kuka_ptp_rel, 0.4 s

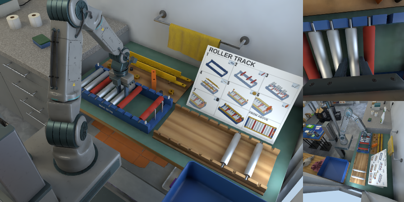R joints -27 24 -18 127 13 32 0, 445 82 57, 0 0 -100, 0 -100 0, 33. Torso joints 475. Base. Camera -247 -539 912, 59 39 -70, 56 -83 1

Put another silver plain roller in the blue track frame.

PTP_REL {A1 3.14, A2 -3.86, A3 -1.77, A4 0.03, A5 -2.16, A6 3.71, A7 -2.99}
GRIP(35.9)
